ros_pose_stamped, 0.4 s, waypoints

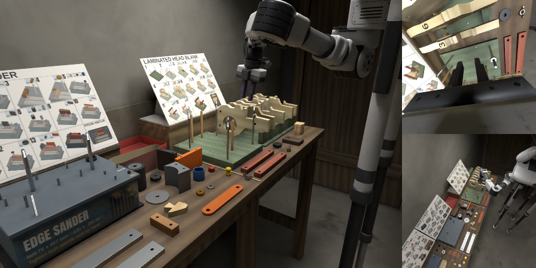R 602 43 1016, 16 2 -99, -99 4 -15, 27. Base. Camera -13 995 1248, 64 -69 -33, -74 -67 -2
pose: {position: {x: 0.6017, y: 0.0428, z: 1.0161}, orientation: {x: -0.693, y: 0.717, z: -0.046, w: 0.064}}
gripper: {position: 0.0269}
base: {forward: 0.0000, left: 0.0000, turn_left: 0.000}

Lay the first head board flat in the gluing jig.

pose: {position: {x: 0.6160, y: -0.0200, z: 1.0116}, orientation: {x: -0.891, y: 0.439, z: -0.098, w: 0.062}}
gripper: {position: 0.0264}
base: {forward: -0.0001, left: 0.0000, turn_left: 0.000}
